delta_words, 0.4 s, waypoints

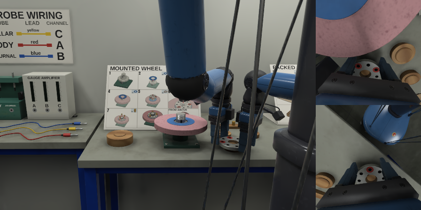R 309 350 798, -3 100 2, -63 0 -78, 66. L 230 348 862, 3 100 -2, 63 0 78, 65. Base. Camera 379, 0 25 97, 100 -1 0

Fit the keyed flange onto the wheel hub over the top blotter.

R left 3 up 1 away 3 tipleft 1 open 23 L right 2 near 3 tipnear 1 tipright 1 open 24 B500500500
